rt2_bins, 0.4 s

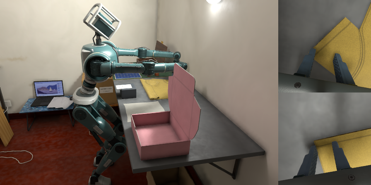R 610 -64 32, -1 -1 -100, -99 -15 1, 31. L 641 257 33, 0 1 -100, -99 -15 0, 38. Base. Camera 262 -1492 666, 3 92 -40, 100 -3 0

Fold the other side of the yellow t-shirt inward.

0 128 130 115 128 128 130 182 128 129 115 128 128 129 168 128 128 128
